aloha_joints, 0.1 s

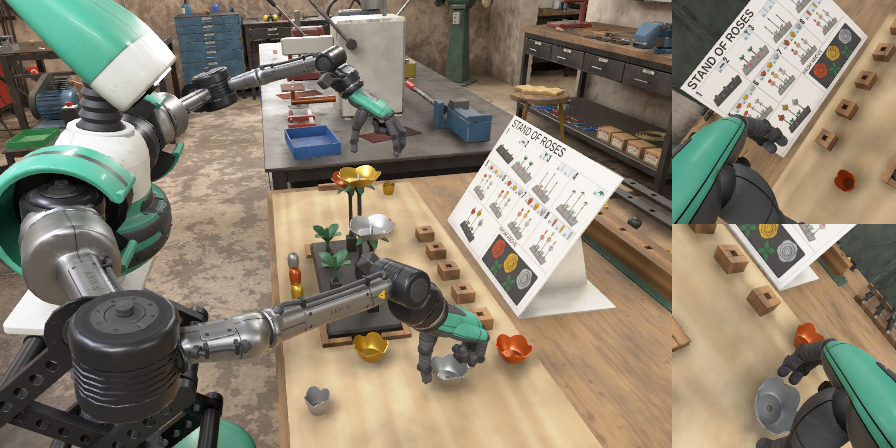R joints 91 68 -89 99 77 -46 13, 586 -283 40, 1 0 -100, 93 38 1, 65, tips 15 7 124, 24 87 125, 6 87 125, -10 40 66, -21 39 59. L joints 112 66 -86 99 91 -67 10, 578 262 215, 0 0 -100, -91 42 0, 87, tips 15 4 124, 24 -98 125, 6 -98 125, -10 -40 66, -21 -39 60. Torso joints 189. Base. Camera 360 -895 598, 9 89 -44, 99 -12 -4
[1.954, 1.147, -1.497, 1.731, 1.580, -1.161, 0.179, 0.90, 0.015, 0.004, 0.124, 0.024, -0.098, 0.125, 0.006, -0.098, 0.125, -0.010, -0.040, 0.066, -0.021, -0.039, 0.060, 1.590, 1.186, -1.550, 1.728, 1.348, -0.799, 0.219, 0.68, 0.015, 0.007, 0.124, 0.024, 0.087, 0.125, 0.006, 0.087, 0.125, -0.010, 0.040, 0.066, -0.021, 0.039, 0.059, 0.189, 0.000, 0.000, 0.000]

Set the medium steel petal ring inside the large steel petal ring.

[1.897, 1.194, -1.495, 1.675, 1.598, -1.116, 0.068, 0.91, 0.015, 0.004, 0.124, 0.024, -0.098, 0.125, 0.006, -0.098, 0.125, -0.010, -0.040, 0.066, -0.021, -0.039, 0.060, 1.590, 1.187, -1.550, 1.728, 1.348, -0.799, 0.219, 0.68, 0.015, 0.007, 0.124, 0.024, 0.087, 0.125, 0.006, 0.086, 0.126, -0.010, 0.040, 0.066, -0.021, 0.039, 0.059, 0.189, 0.000, 0.000, 0.000]
